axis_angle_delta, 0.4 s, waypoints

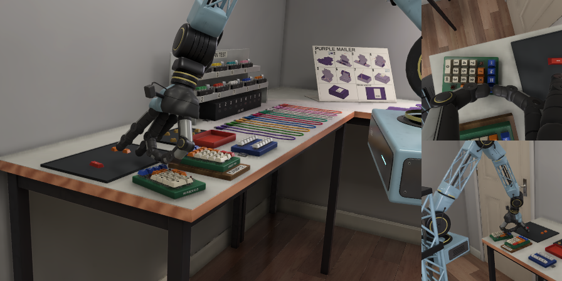R 617 -67 37, 15 35 -92, 85 -52 -5, 3, tips 0 -15 158, 30 121 160, 0 11 160, -30 121 160. Camera 286 900 340, 21 -95 -24, -97 -23 4

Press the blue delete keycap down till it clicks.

position: 0.2 0.1 -0.2; rotation: -0.59 -0.81 0.00 2.8; gripper: 0.0; thumb: 0.0 0.3 0.0; index: 0.0 0.2 -0.3; middle: 0.0 -0.5 -0.1; ring: 0.0 0.2 -0.3
